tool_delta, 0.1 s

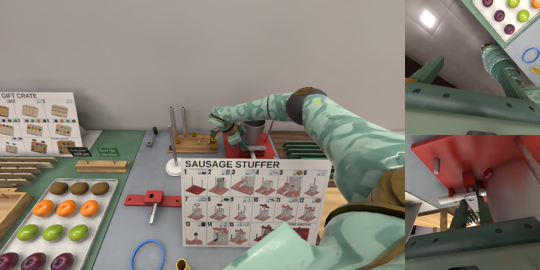R 191 542 495, 61 79 0, 0 0 100, 22. L -511 282 -79, 0 100 1, 87 0 49, 110. Base. Camera 625, 0 69 72, 100 0 0

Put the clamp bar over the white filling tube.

R503500504500500500478 L500500500
